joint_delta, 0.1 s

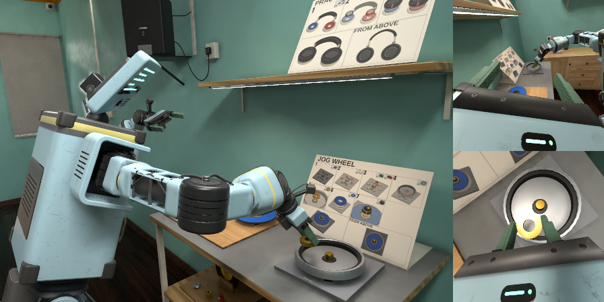R joints 86 86 -76 110 -122 59 54, 491 -532 99, 51 -21 -83, -37 -93 1, 50. L joints 75 52 -27 126 115 -46 142, 409 103 418, 19 -98 -7, -92 -15 -36, 110. Torso joints 459. Base. Camera -220 -1069 538, 60 78 -19, 78 -62 -5

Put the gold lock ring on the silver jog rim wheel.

R486505498461505474491490 L500500500500501500499500 B500500500
